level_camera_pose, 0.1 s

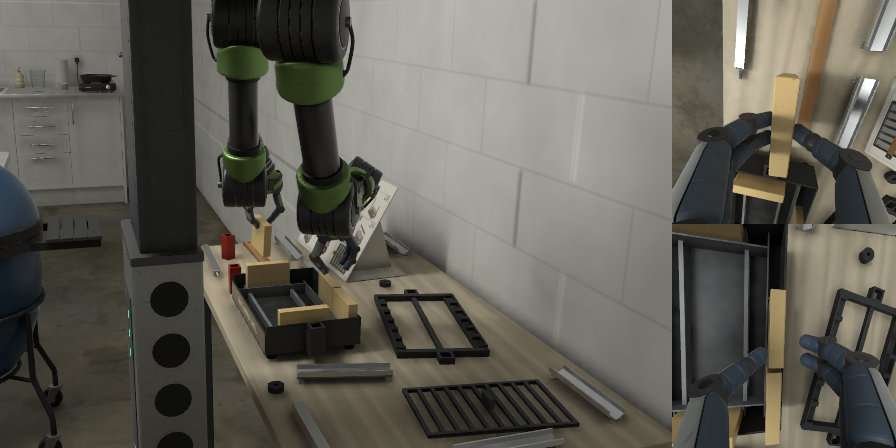R 10 575 1723, 4 94 34, 88 -19 43, 34, tips 0 -26 145, 12 25 146, -12 25 147. L -193 562 2049, -11 99 1, 92 10 39, 15, tips 0 15 143, 12 -17 145, -12 -17 145. Base. Camera 728, 1 26 96, 100 -2 0
R502644681504594534588481543034t500500500i500500500m500500500 L452641762489599501592510539015t500500500i500500500m500500500 B500500500

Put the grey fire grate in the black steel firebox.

R507642678507591541576469556034i500500501 L466635751486599501593512536001t500473486i500524490m500524490
